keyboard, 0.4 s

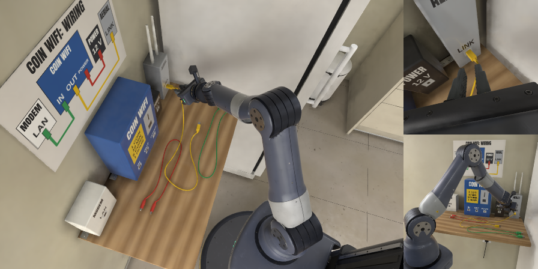R -54 894 705, -56 62 55, 66 -6 75, 18. Camera 988, 3 87 49, 100 -4 0

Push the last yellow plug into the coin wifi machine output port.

> d25 f2 s76 i2 e20 l5
